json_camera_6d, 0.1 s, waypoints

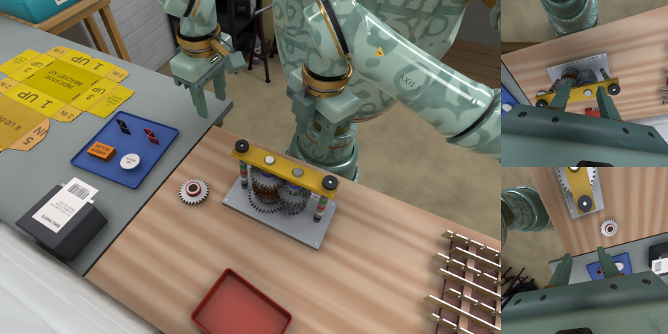R -77 -127 580, 3 57 82, -54 70 -46, 47. L 112 -53 540, 2 59 81, 55 67 -50, 47. Base. Camera 625, -2 -59 -81
{"right": {"position": [-0.077, -0.127, 0.580], "rotation": [0.838, 0.432, -0.333, -0.545, 0.699, -0.463], "gripper": 0.047}, "left": {"position": [0.112, -0.053, 0.540], "rotation": [0.832, -0.460, 0.310, 0.554, 0.667, -0.498], "gripper": 0.047}, "base": [0.000, 0.000, 0.000]}

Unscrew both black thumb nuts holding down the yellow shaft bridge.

{"right": {"position": [-0.045, -0.098, 0.568], "rotation": [0.696, 0.579, -0.424, -0.717, 0.584, -0.381], "gripper": 0.047}, "left": {"position": [0.117, -0.045, 0.532], "rotation": [0.940, -0.288, 0.183, 0.340, 0.758, -0.557], "gripper": 0.047}, "base": [0.000, 0.000, 0.001]}
